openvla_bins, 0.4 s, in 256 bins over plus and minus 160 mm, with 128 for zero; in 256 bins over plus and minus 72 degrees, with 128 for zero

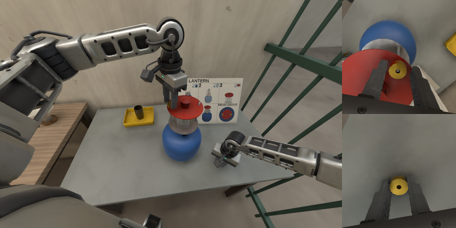R 249 252 588, 0 71 71, -82 -40 41, 25. L -3 -44 420, 0 71 70, -56 -58 59, 36. Base. Head 17 45. Camera 610, 0 -71 -71

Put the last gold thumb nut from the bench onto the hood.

128 121 121 128 128 128 35 122 100 109 132 116 113 92 128 128 128 128 128
